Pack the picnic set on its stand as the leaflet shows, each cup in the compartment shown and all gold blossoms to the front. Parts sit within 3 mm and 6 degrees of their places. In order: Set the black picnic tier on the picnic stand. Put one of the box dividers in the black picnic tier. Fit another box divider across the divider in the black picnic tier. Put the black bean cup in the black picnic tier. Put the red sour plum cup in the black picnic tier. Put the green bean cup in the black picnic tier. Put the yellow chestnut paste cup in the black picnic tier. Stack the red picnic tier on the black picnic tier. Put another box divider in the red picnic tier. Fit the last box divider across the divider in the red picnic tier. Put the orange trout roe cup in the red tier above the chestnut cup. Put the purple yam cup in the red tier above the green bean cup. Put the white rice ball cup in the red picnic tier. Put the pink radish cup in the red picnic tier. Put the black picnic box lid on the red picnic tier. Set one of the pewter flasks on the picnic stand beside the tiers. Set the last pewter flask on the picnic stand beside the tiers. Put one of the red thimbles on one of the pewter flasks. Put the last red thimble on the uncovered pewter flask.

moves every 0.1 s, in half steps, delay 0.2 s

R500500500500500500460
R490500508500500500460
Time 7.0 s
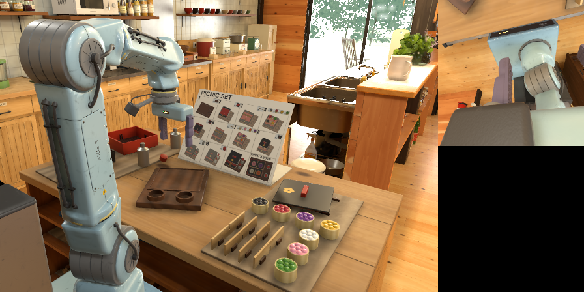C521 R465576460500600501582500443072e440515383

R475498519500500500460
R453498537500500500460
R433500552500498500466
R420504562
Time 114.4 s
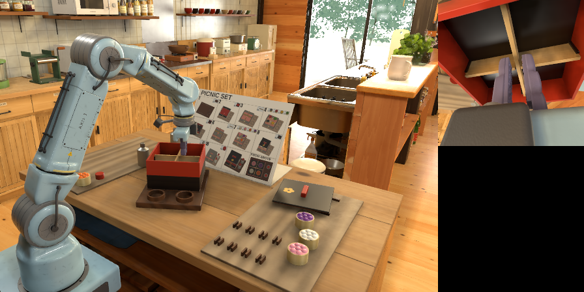C521 R471607520501600500492500400013e426525462

R404482501500500500539
R398492501
R396500501
R396504503
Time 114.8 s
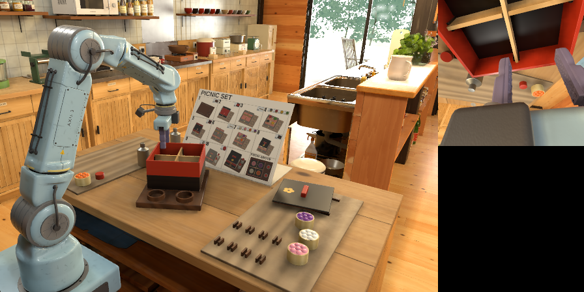C521 R451600520501600500492500400060e414519455

R398506503
R398510503
R398514501
R400518501
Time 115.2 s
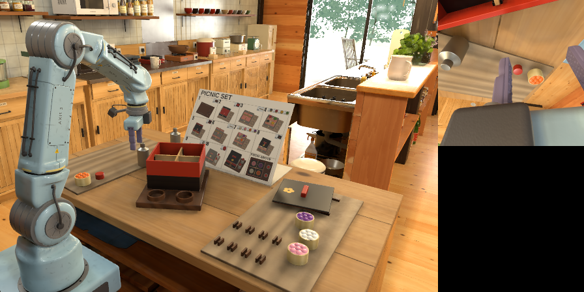C521 R431601521501600500492500400060e407517451

R402524501502500502500
R400528503
R404536503
R410544503500500500500
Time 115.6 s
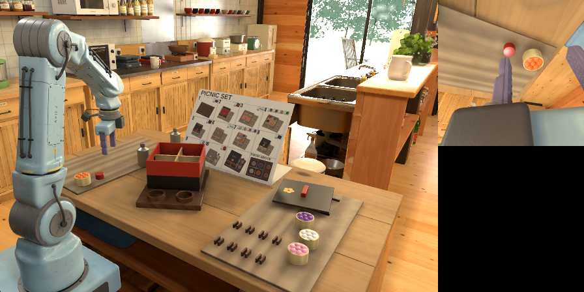C521 R409606521500600501492501400060e401516449

R424550502
R442554500
R464546501
R482530501
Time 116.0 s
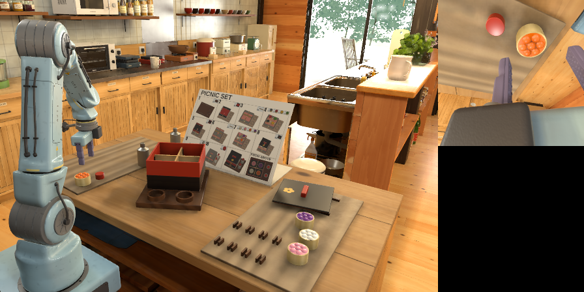C521 R390616521500600501492501400060e399517454

R492516500
hold
hold
hold
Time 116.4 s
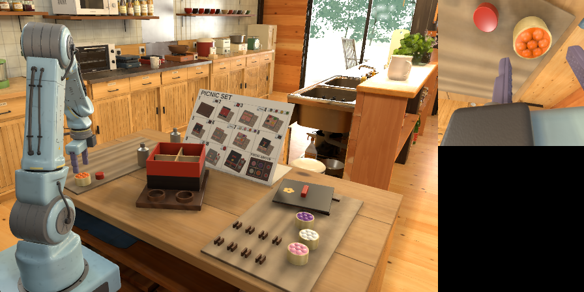C521 R386622522500600501492501400060e398519460

R500512500
R500526498
R500536500
R500538498
R500532498
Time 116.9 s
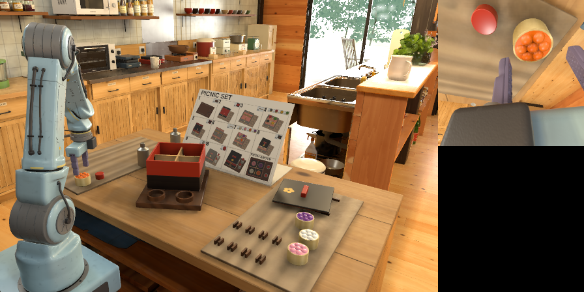C521 R386626521500600501492501400060e399520463

R500524496e510508516
R500516496
R500510498
hold
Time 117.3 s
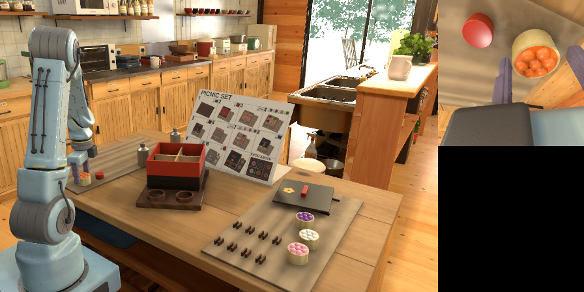C521 R386632521500600501492501400060e400521466

R500502500
R500500500500500500486
R500500500
hold
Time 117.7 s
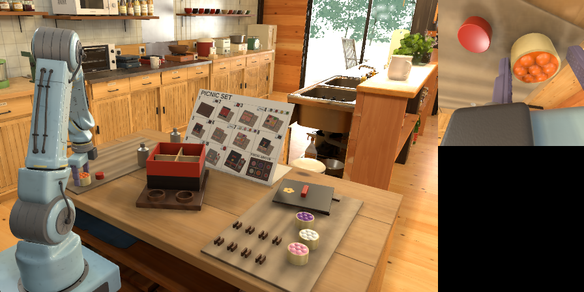C521 R386633521500600501492501400060e400522467

hold
hold
hold
R502482500500500500497
R504460498500498500500
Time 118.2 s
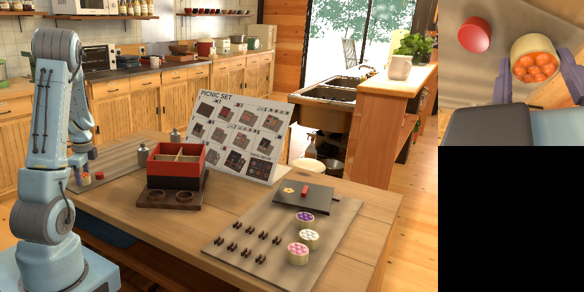C521 R386633521500600501492501400049e400522467

R510434498500490500500
R520414499500482500500
R536408497500474500500
R552414493500470500500
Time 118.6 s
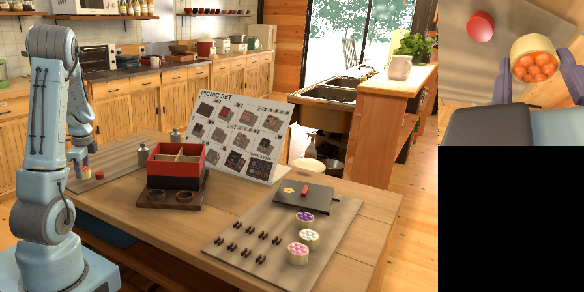C521 R387625521500600501495501400049e400519461

R570428494500468500500
R584440492500468500500
R594458491498466500500
R600468491498466500500
